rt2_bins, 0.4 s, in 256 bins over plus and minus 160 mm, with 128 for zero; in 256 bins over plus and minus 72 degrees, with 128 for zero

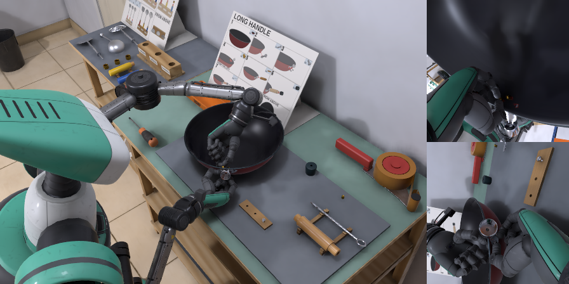R 497 127 81, 43 90 8, 76 -32 -57, 3, tips 18 34 106, 18 60 108, 6 44 74, -10 41 66, -21 39 59. L 498 134 91, -51 -78 -37, 46 -61 64, 0, tips 19 -37 107, 21 -54 107, 6 -45 63, -10 -43 56, -22 -42 51. Base. Camera 298 -659 952, 17 71 -68, 95 -30 -8

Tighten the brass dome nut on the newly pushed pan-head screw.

0 129 130 129 128 128 128 248 128 128 128 128 128 128 128 128 128 128 128 128 128 128 128 127 125 128 128 128 128 244 128 130 128 128 125 128 128 128 128 128 128 128 128 128 128 128 128 128
